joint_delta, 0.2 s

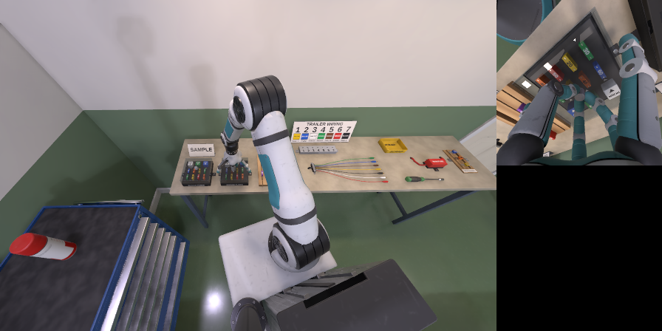R joints -7 39 109 -3 30 28, 563 57 931, 3 -2 -100, 94 -33 4, 11, tips 0 -11 145, 91 -30 145, 9 12 146, -9 12 146, -89 -29 145. Torso joints 787. Base. Camera 8 163 1723, 55 -19 -81, -33 -94 0

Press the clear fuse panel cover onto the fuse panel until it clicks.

R501498501500504499489t500499500i500500500m500501500r499500500l500500500 B500500500
